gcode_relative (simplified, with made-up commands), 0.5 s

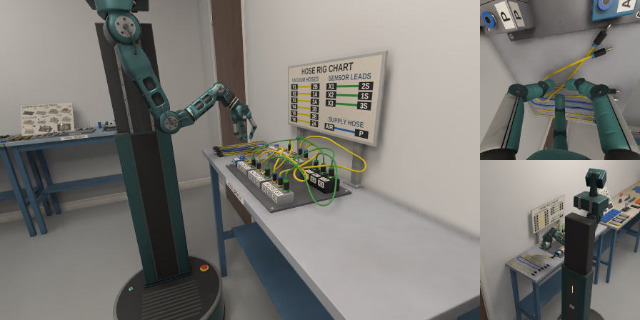R 4 454 987, -12 26 -96, -62 -77 -13, 21, tips 0 -19 153, 16 9 153, -16 9 153. Base. Camera 1078 65 1230, -91 30 -30, 33 94 -6

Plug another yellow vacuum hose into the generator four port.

G91 G1 X6.7 Y-7.5 Z-10.8 A-2.5 B-8.4 C17.4 S20.7
